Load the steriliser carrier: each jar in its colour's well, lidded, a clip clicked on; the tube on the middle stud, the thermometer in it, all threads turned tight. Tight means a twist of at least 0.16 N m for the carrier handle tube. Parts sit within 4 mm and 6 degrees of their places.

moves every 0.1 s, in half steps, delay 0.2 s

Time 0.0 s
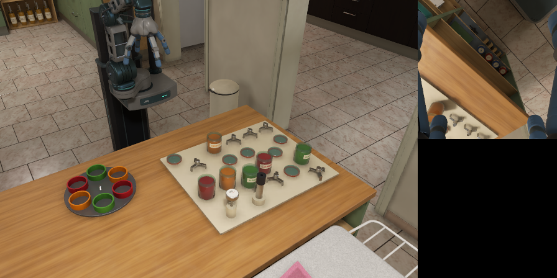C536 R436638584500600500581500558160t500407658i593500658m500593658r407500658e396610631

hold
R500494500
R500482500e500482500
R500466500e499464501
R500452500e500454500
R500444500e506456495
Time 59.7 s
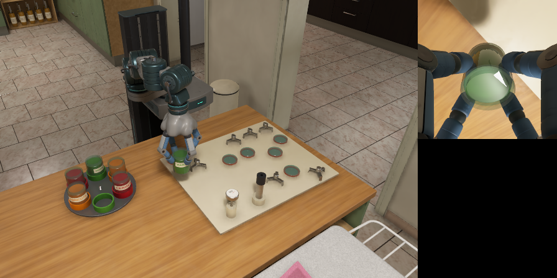C536 R473674467501600493558494419051t500465656i535500657m500536657r465500656e441624531

R391488465500514500500
R391488465500514500500
R390486464499514501500
R390488464499514501500
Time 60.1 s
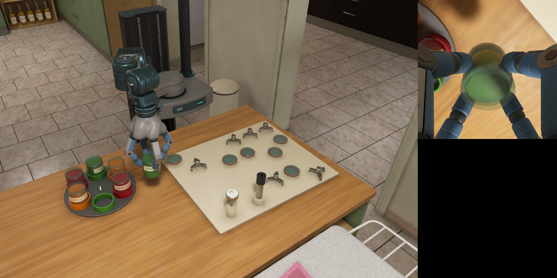C536 R453672461500600493549494413051t500465656i535500657m500536657r465500656e431621529

R392496464499512501500
R397510465499512501500
R415538470
R440564477500504503500
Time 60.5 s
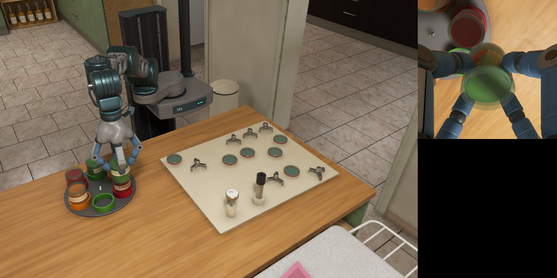C536 R427671452500600494540494408051t500465656i535500657m500536657r465500656e425619526

R468568486
R489554494499502501500
R501528501
R501510501
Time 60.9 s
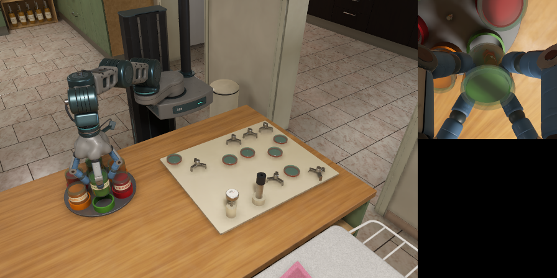C536 R414680448499600494536495407051t500465656i535500657m500536657r465500656e419630521

hold
R503498500
hold
R500502500
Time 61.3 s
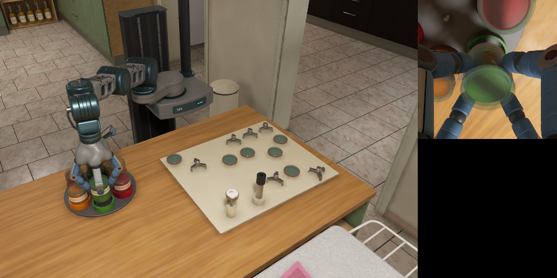C536 R413686448499600493536494407051t500465656i535500657m500536657r465500656e417635520

R500514500
R500522500
R499528501t500520492i467499484m500467483r532499484
R499526501
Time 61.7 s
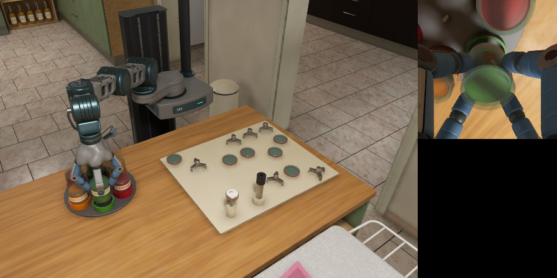C536 R413687448499600493536494407051t500465656i535500657m500536657r465500656e417636520

R500526500
R500520500
R500514500
R500508500t500511497i483499494m500482494r517499494
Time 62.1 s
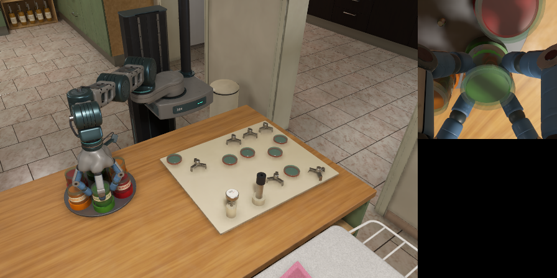C536 R413693448499600493536494407051t500465656i535500657m500535657r465500656e415642520

Rt500501500i499500500m500501500r499500500
Rt500498500i502500500m500502500r498500500
Rt500496500i504500500m500504500r496500500
Rt500496500i504500500r497500500
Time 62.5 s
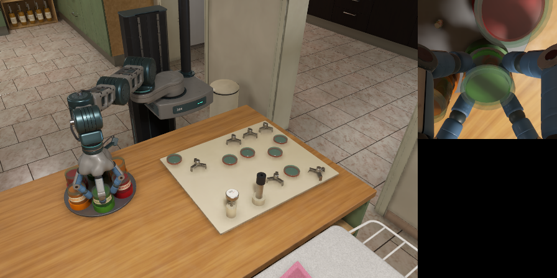C536 R413695448499600493536494407053t500464657i536500657m500536657r464500657e415644520

hold
Rt500498500i503500500m500502500r498500500
Rt500498500m500502500r498500500
Rt500498500i502500500m500502500r498500500
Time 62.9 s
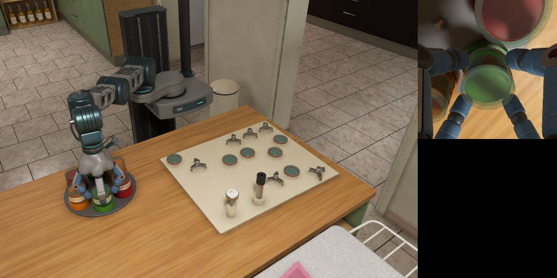C536 R413695448499600493536494407060t500460657i540500657m500540657r460500657e415644520

Rm500502500
Rr499500500
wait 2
R500484500r499500500
R500464500t500497500i503500500m500503500r497500500
R501438501
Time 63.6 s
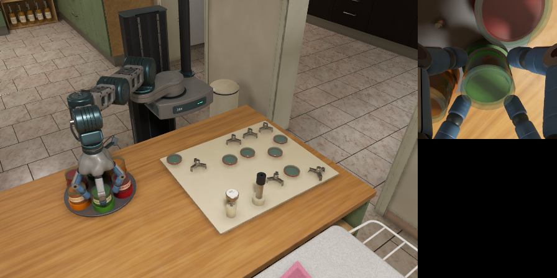C536 R413695448499600493536494407066t500458657i543500657m500543657r458500657e415644520

R507422507500498500500
R529434528500488500500
R552458553503480500500
R564486572504474502500
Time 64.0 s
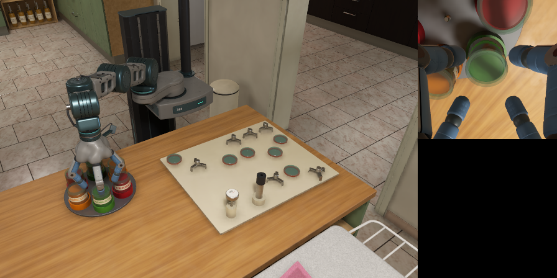C536 R414682449499600493537494407072t500455657i545500657m500546657r455500657e417633521

R571504579504472502500
R575516581504470499500
R574516579506470497500
R575516578506470497500
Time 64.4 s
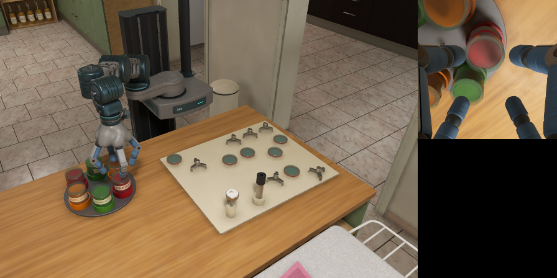C536 R427680463498600494554496416072t500455657i545500657m500546657r455500657e417628530

R576516579507468499500
R576516579506468500500
R575518578506468500500
R575522578504466499500
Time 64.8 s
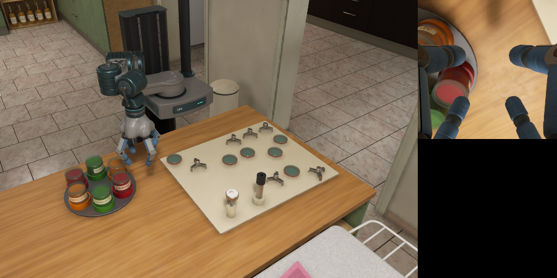C536 R441682477499600496569497427072t500455657i545500657m500546657r455500657e420629539

R572526578506464497500e531512542
R568530573507464499500e531516545
R563536565506468500500
R546538547503478500500
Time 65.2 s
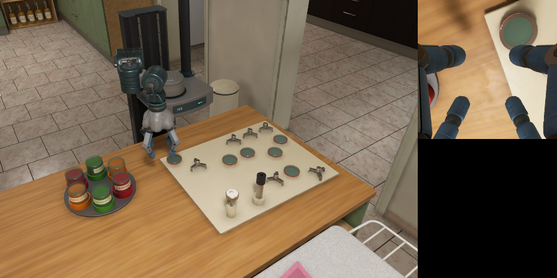C536 R456686493500600497584499446072t500455657i545500657m500546657r455500657e426632548

R526534528
R509522513501496499500
hold
hold
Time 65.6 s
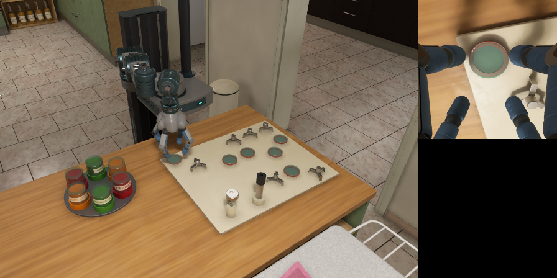C536 R466694503500600499592500460072t500455657i545500657m500546657r455500657e431637554

hold
R499520501
R497542503
R497550503
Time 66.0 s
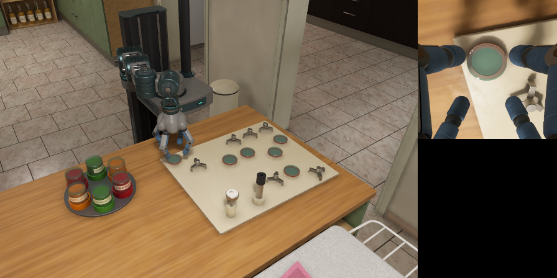C536 R466694503500600500592500461072t500455657i545500657m500546657r455500657e431638554

R499546501t500505500i495500500m500495500r505500500
R500534500t500511500i488500500m500489500r511500500
R500520500t500511500m500489500
R500508500t500503500i497500500m500496500r503500500
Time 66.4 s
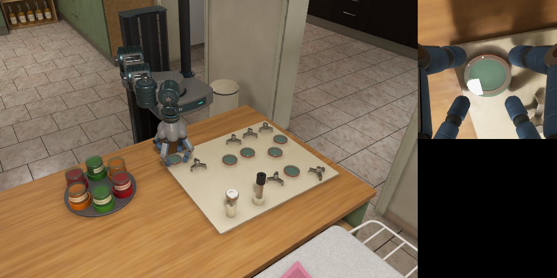C536 R465703504500600500592500461070t500456657i545500657m500545657r456500657e431647554

Rt500503499i494500498m500494498r505500499
Rt500508497i485500495m500485495r514500496
Rt500514495i477500491m500478491r522500492
Rm500479492
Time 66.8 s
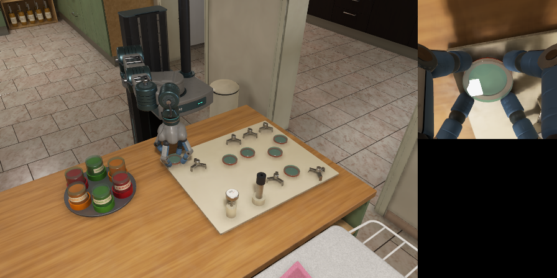C536 R465706504500600500592500461055t500464657i537500657m500537657r463500657e431650554

R500494500i479500492r520500492
R500482500e500480508
R490460495
R476438489
R453430479500498500500
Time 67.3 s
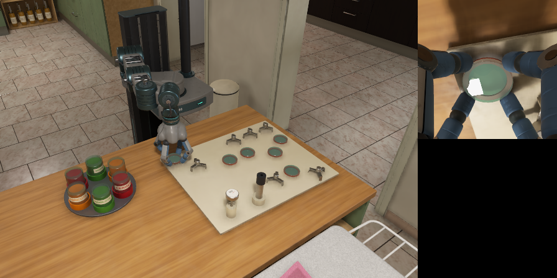C536 R465704504500600500592500461052t500465656i535500657m500536657r465500657e431648555

R430432469500494500500
R414444463500490500500e452442490
R404458458500488500500
R400470457500488500500
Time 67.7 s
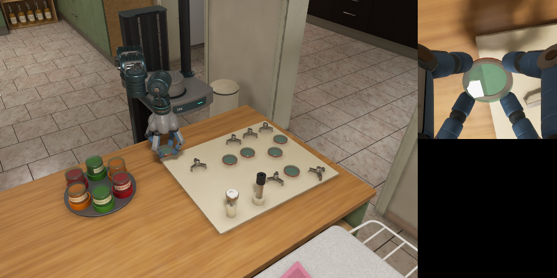C536 R459693501500600500592500462052t500465656i535500657m500536657r465500657e426635553

R398478455500490500500
R397482454500490503500
R397484454499490501500
R397486454499488501500
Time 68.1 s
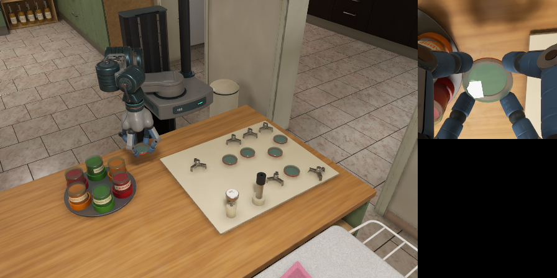C536 R436684491501600500596499470052t500465656i535500657m500536657r465500657e415628549

R397488454499488501500
R397490454499490501500
R397492454499490501500
R398496455499488501500
